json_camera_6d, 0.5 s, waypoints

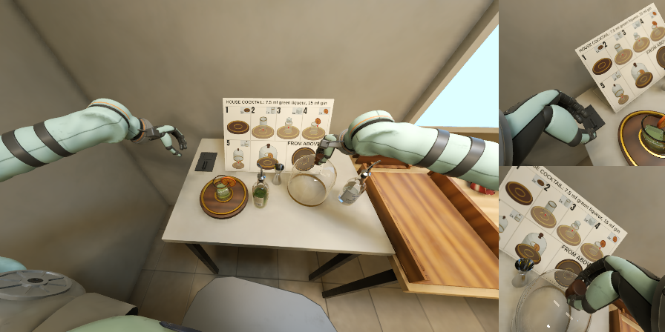R 227 -26 533, -15 64 75, 17 -73 66, 21, tips 13 22 104, 18 56 105, 3 55 105. L -218 -51 531, 33 66 67, -11 74 -67, 21, tips 12 -22 105, 17 -56 105, 3 -56 105. Base. Head 13 43. Camera 565, -2 -67 -74
{"right": {"position": [0.227, -0.026, 0.533], "rotation": [-0.973, -0.232, -0.002, 0.174, -0.734, 0.657], "gripper": 0.021, "thumb": [0.013, 0.022, 0.104], "index": [0.018, 0.056, 0.105], "middle": [0.003, 0.055, 0.105]}, "left": {"position": [-0.218, -0.051, 0.531], "rotation": [0.937, -0.146, -0.318, -0.112, 0.736, -0.667], "gripper": 0.021, "thumb": [0.012, -0.022, 0.105], "index": [0.017, -0.056, 0.105], "middle": [0.003, -0.056, 0.105]}, "base": [0.000, 0.000, 0.000], "head": [0.218, 0.751]}

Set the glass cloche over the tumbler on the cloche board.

{"right": {"position": [0.194, -0.155, 0.410], "rotation": [-0.979, -0.200, -0.032, 0.130, -0.742, 0.658], "gripper": 0.006, "thumb": [0.015, 0.039, 0.099], "index": [0.018, 0.044, 0.102], "middle": [0.004, 0.049, 0.103]}, "left": {"position": [-0.218, -0.051, 0.530], "rotation": [0.937, -0.146, -0.318, -0.112, 0.736, -0.667], "gripper": 0.021, "thumb": [0.012, -0.022, 0.105], "index": [0.017, -0.056, 0.105], "middle": [0.003, -0.056, 0.105]}, "base": [0.000, 0.000, 0.000], "head": [0.217, 0.750]}
